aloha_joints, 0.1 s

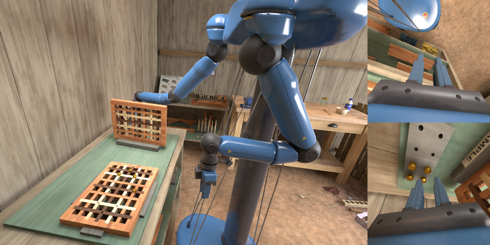R joints 39 35 51 17 -74 -56, 586 -540 917, 33 9 -94, -26 97 0, 25. L joints -9 -42 138 0 -95 9, 183 198 942, 0 0 -100, 0 100 0, 24. Torso joints 801. Base. Camera 361 742 1472, -13 -91 -38, -99 11 6
[-0.165, -0.736, 2.405, 0.003, -1.666, 0.164, 0.25, 0.673, 0.609, 0.887, 0.291, -1.291, -0.984, 0.26, 0.801, 0.000, 0.000, 0.000]

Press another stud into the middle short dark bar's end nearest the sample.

[-0.166, -0.736, 2.405, 0.002, -1.667, 0.165, 0.25, 0.671, 0.606, 0.892, 0.288, -1.289, -0.981, 0.26, 0.801, 0.000, 0.000, 0.000]
